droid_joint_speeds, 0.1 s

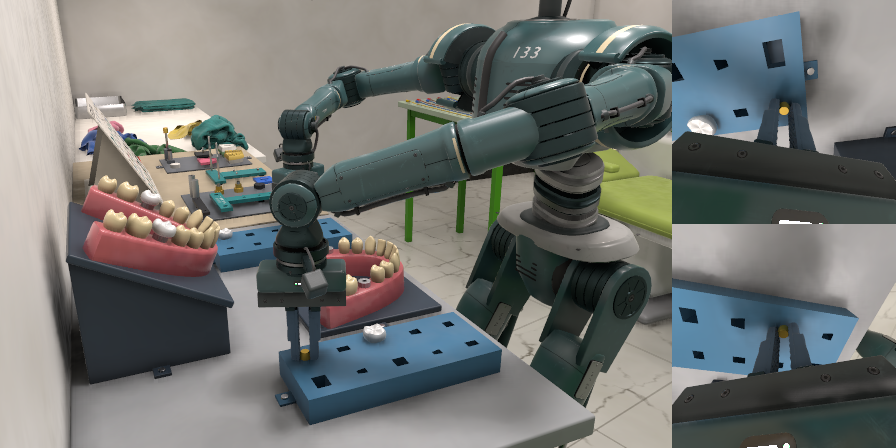R joints 69 61 -83 111 -103 82 -63, 413 -276 50, 0 0 -100, -92 -39 0, 13. L joints 91 29 -112 64 -80 71 -79, 579 223 50, 0 0 -100, 93 -38 0, 13. Torso joints 432. Base. Camera 799 886 469, -35 -88 -33, -92 38 -2

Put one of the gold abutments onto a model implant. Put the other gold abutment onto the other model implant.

[0.06, 0.02, 0.04, 0.04, 0.06, 0.07, 0.01, 0.92, 0.06, 0.03, 0.02, 0.05, 0.01, 0.06, 0.02, 0.92, 0.001, 0.000, 0.000, 0.00]
